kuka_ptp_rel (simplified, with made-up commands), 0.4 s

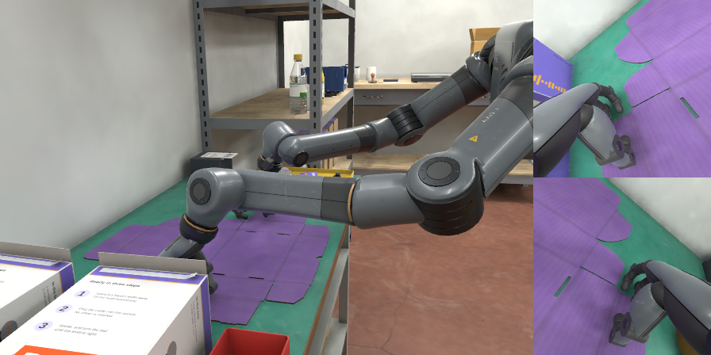R joints 48 17 -50 68 26 -74 57, 670 -52 765, -19 2 -98, 97 -12 -19, 24, tips 17 18 108, 27 75 109, 6 44 75, -13 40 67. L joints 33 46 -32 74 43 -64 31, 663 373 764, -19 -4 -98, -97 -16 19, 24, tips 17 -19 107, 27 -75 109, 6 -44 75, -13 -40 67. Torso joints 609. Base. Camera 290 1070 1199, 29 -92 -27, -96 -29 -3

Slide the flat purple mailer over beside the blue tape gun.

R: PTP_REL {A1 -5.58, A2 5.06, A3 -0.27, A4 11.78, A5 -1.52, A6 -3.75, A7 3.14}
R: GRIP(24.6)
R: SET_index({index_x 0.2, index_y 0.6, index_z 1.3})
L: PTP_REL {A1 -5.66, A2 1.90, A3 0.98, A4 10.05, A5 -2.58, A6 -2.34, A7 4.80}
L: GRIP(24.1)
